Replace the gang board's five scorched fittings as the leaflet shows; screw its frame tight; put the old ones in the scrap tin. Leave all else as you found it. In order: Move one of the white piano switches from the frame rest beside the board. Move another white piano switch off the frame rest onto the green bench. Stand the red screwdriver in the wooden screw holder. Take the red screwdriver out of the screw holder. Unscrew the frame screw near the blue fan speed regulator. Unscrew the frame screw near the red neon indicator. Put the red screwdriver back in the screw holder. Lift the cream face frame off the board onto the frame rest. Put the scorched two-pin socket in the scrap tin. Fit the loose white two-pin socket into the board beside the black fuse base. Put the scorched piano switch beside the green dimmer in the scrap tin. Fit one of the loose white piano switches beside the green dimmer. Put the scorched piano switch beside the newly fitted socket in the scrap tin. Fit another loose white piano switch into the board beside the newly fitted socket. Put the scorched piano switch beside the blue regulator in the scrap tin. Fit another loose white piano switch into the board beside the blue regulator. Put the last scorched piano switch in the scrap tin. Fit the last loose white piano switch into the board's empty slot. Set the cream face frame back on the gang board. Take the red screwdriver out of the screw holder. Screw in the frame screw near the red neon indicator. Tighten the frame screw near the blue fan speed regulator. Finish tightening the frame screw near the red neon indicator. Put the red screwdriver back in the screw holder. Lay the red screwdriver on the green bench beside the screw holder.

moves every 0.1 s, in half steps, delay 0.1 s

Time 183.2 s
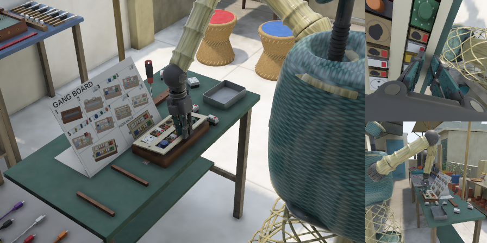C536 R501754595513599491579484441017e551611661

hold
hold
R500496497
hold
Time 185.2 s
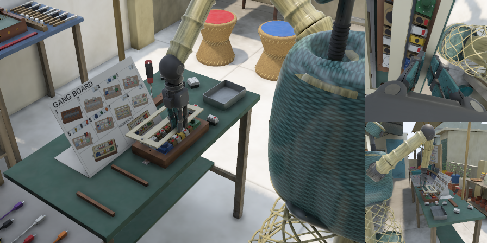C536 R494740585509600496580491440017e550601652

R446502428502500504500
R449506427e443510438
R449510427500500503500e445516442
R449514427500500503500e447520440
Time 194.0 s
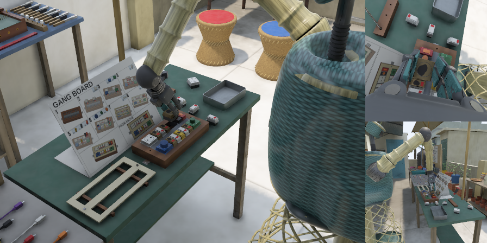C536 R489742620532585543580500440040e536599632

R564488562e554476545
R571500572500502500500e554482548
R575504575500504500500e554486545
R576508573e554488545
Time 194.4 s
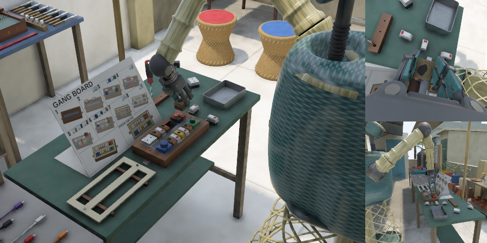C536 R502739633532585542579500439040e548593641

R576508573501502498500e555490544
R576508573501504498500e556492542
R575508575e559492541
R573506573500502500500e559492541
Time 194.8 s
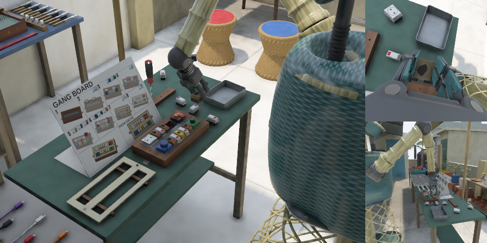C536 R518741649533585541578500437040e560591651

R574508572500502500500e560494540
R576508573503504500500e561496538
R576508573e562500537
R573506573501502498500e565498533
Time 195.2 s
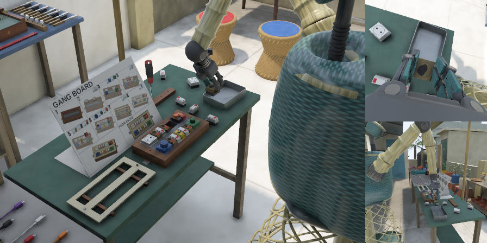C536 R535743665534585540577500436040e574590660

R571506572500502500500e563500532
R569508568500502500500e560502530
R562512561501502498500e549506525
R545520544e525512520
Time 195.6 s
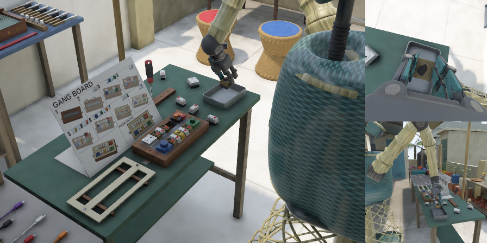C536 R551745681534585539576500435040e589590668

R524524524e504514515
R509516511
hold
hold
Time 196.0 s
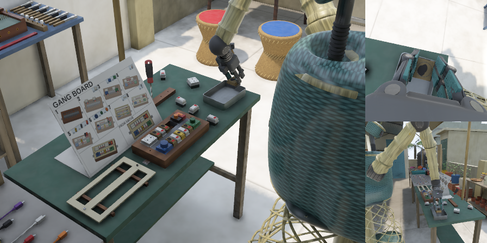C536 R558749688535585540575500434040e592593671

R500498497
hold
R498500499500502500500
R500506497
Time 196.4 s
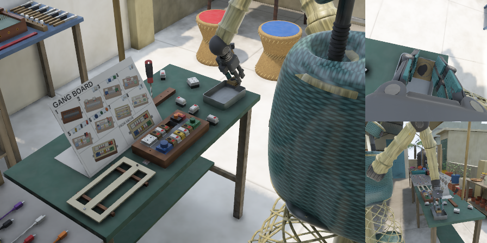C536 R558749688535585540575500434040e592593671

R500520497
R498532499
R497536500e480526515
R498534499
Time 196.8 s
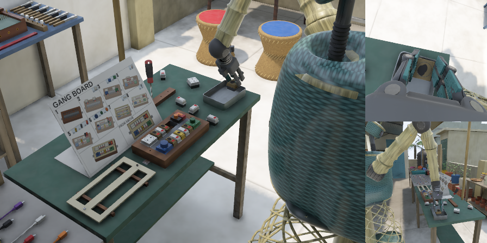C536 R558753688536585540575500433040e588596672

R501532498
R501524498
R500510500
R500502500
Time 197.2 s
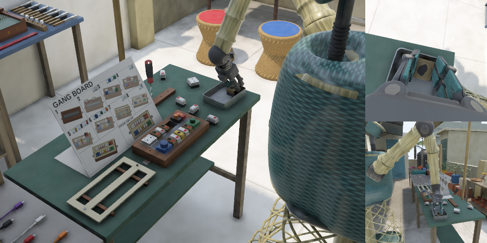C536 R558760688536585540575500433040e584601675

hold
hold
R501500498500500500510
hold
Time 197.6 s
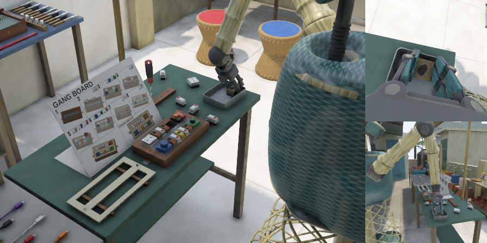C536 R558760688536585540575500433040e584601675

hold
hold
hold
hold
R497472500e523480495
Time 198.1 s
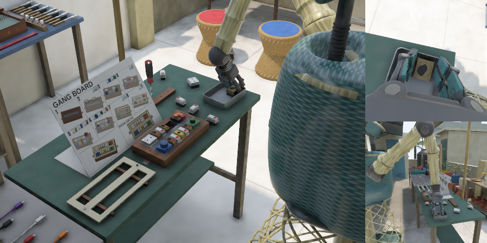C536 R558760688535585540575500434051e584601675

R493446503499496502507e539462486
R472442512496480502500e542462486
R448456522493464503500e535476493
R428476533490452503500e524490500
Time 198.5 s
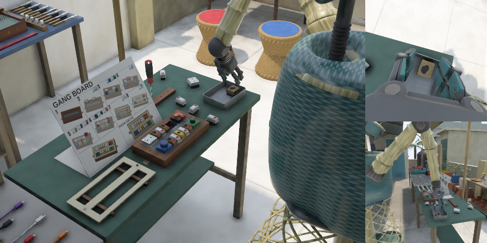C536 R554751689530586541581500441058e590595673

R419488538492446504500e515500506
R417494537495444504500e509506509
R416494536499442504500e503508507
R416494536502440504500e498508506
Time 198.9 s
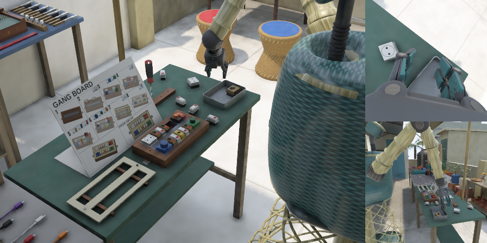C536 R536748698511589545597499478058e594594673

R416496536505440503500e493510507
R417496537508442503500e488512506
R421500535510446502500e485516507
R440510526508460503500e486522512
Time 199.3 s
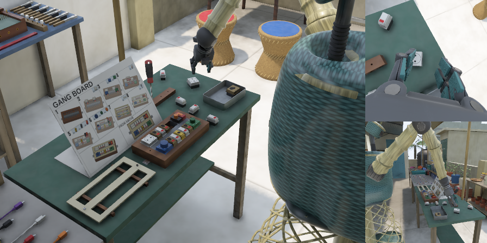C536 R518747706489587548598500521058e592596674

R462520515506474502500
R482516505
hold
hold
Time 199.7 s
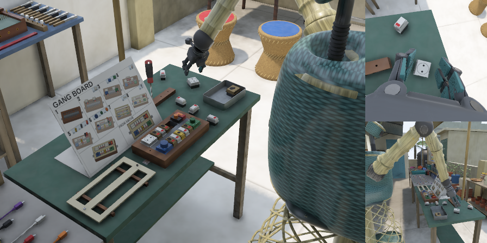C536 R511750709481585549593500536058e589600676

hold
R500500500
hold
R500512500500498500500
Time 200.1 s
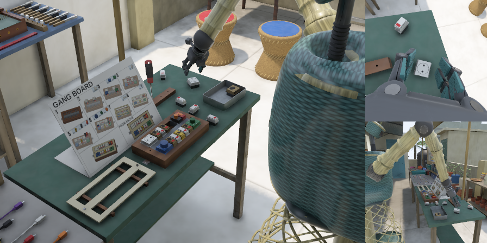C536 R511750709481585549593500536058e589601676

R500532503502496501500
R500548503
R500552503
R500536500e495536521
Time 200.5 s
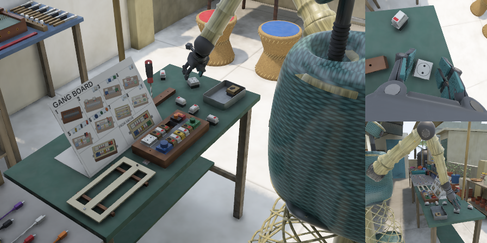C536 R511758710480585549592500538058e587605679

R500514497e504518512
Re502506504
R501498498
R501500498500500500460
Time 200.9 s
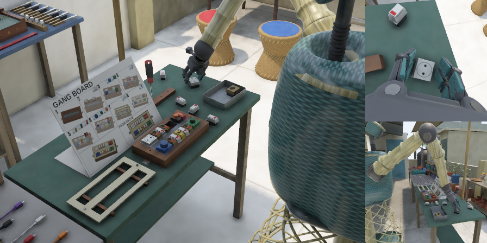C536 R512761710480585549592500538058e587610682

R500500500500500500460
R500500500500500500460
R501498498500500500490
R501498498500500500490
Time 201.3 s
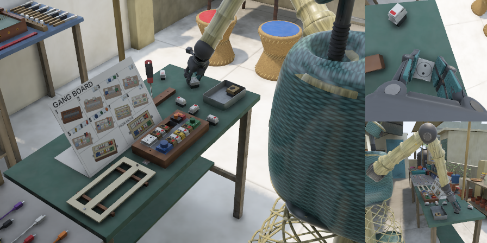C536 R512761710480585549592500538040e587610682

R500500500500500500490
R498500499
hold
hold
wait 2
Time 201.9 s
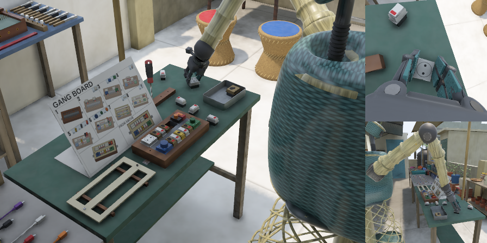C536 R511761710480585549592500538040e587610682

R501474496
R498450486498504499500
R490444461496512499500
R483456434496520499500e473460459
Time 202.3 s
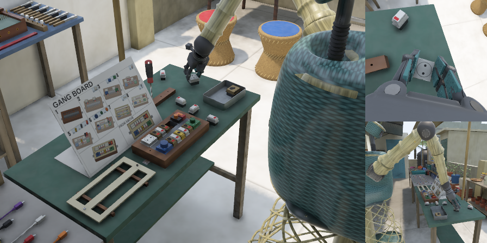C536 R511755708481585549593501536040e587605679

R477468415494526498500e458470458
R476476405494530498500e448474456
R473476400494532498500e443478452
R472476397494534498500e443482452
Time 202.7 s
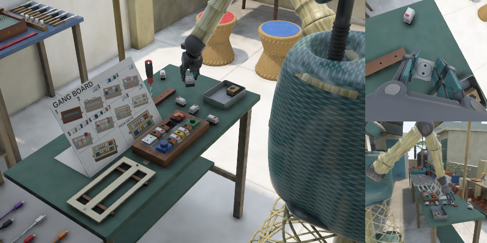C536 R506748689491587548599501517040e580598670

R475478397497534498500e444484451
R474480398497534498500e442486450
R474480398498534499500e444490448
R474478398500534497500e445490446
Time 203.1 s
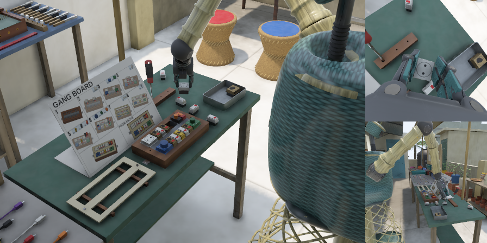C536 R500743668504588547600501491040e567594659

R474480398500532497500e443494445
R473482400501532498500e443496442
R473486400504534498500e439502440
R474492398504534498500e439508440
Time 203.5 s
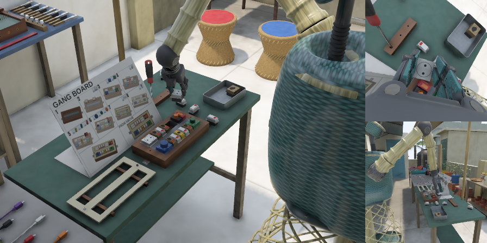C536 R495739646516588546594500467040e555592647

R474500408504530498500e442512444
R479506422504526498500e447516450
R482516431504522498500
R484524440504520498500
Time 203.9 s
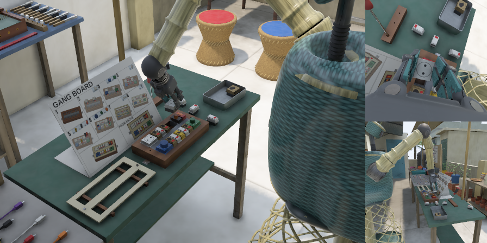C536 R490739627527586544585500447040e542594635

R489532460503514500500
R495536479
R499522494
R501508498500500500500
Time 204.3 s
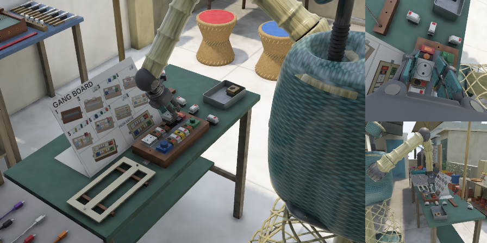C536 R487746619531585543580500441040e533600627

hold
hold
R500514500e494512508
R500528500
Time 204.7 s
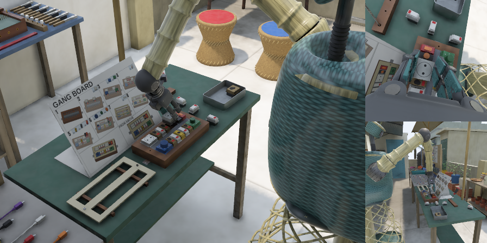C536 R487747619531585543580500441040e532600627

R500532500
R500528500
R501526498
R501526498
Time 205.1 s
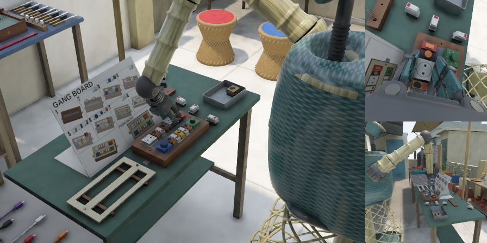C536 R487753619532584543580500441040e529605627

R500526500
R498524499
R498524499
hold
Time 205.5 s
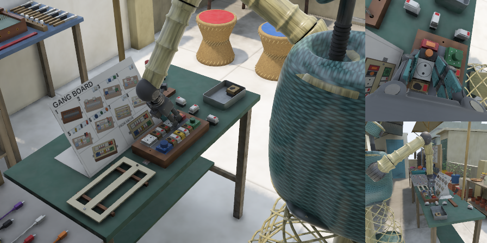C536 R488756619532584543580500440040e527607627

hold
R500518500
R500510500
R500504500e503502510
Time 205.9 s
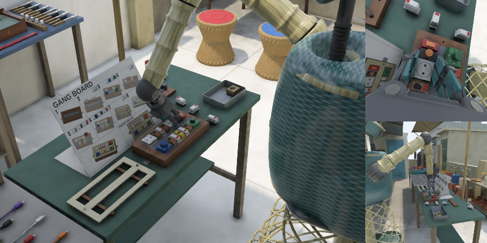C536 R488756619532584543580500441040e527607626

R498498499e505500511
R498496499e502498504
Re502496501
hold
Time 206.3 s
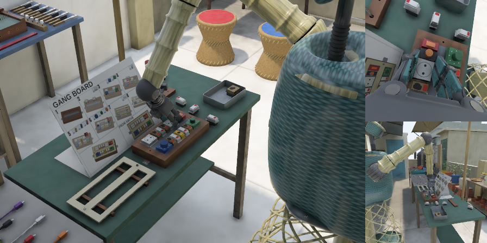C536 R488756619532584543580500441040e528607627

hold
R500496497500500500515
hold
hold
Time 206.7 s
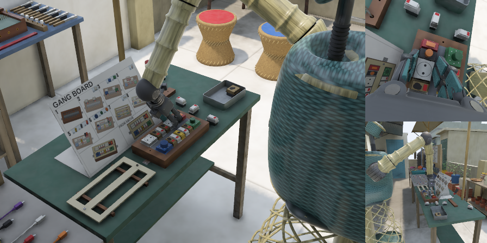C536 R487755619532584543580500440054e527607627

hold
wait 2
R500500500
hold
hold
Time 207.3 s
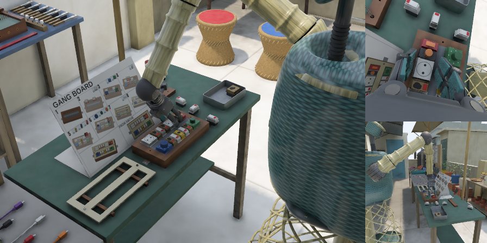C536 R487755619532585543580500440056e528607627

R501476498
R508454496
R526454487
R548470477
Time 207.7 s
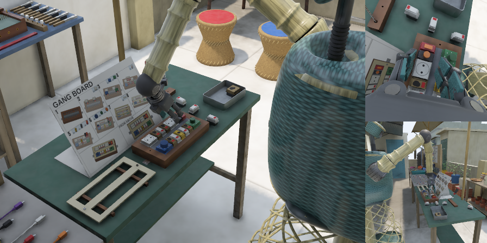C536 R489749618531585543580501441056e530603627

R557486472e521472495
R557498472
R546516476
R533530481
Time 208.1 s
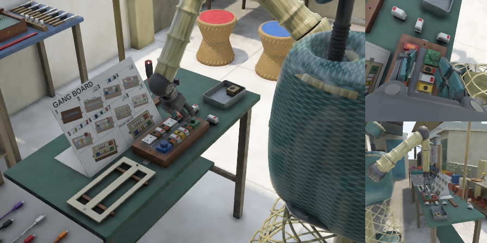C536 R500747613531585543581501441056e535596625

R517542490498502499500
R507542497
R502528501
hold
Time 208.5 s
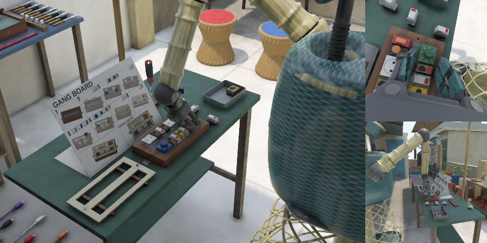C536 R504755611532585542580500440056e530600623

hold
R500498497500500500460
R500500500500500500460
R500500500500500500460e503502507
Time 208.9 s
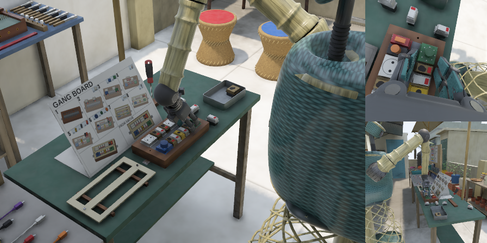C536 R504756611532585542580500440043e530601623

R500500500500500500490
R500500500500500500490
R500500500500500500490
hold
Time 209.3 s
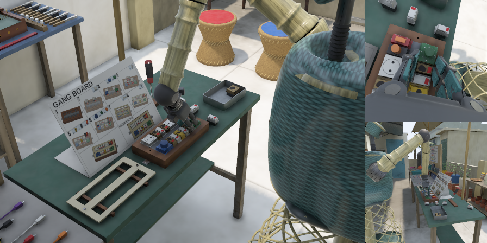C536 R504756611532585543580500440040e530601623

hold
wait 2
R500476500
R500454500
R502440501e537460509
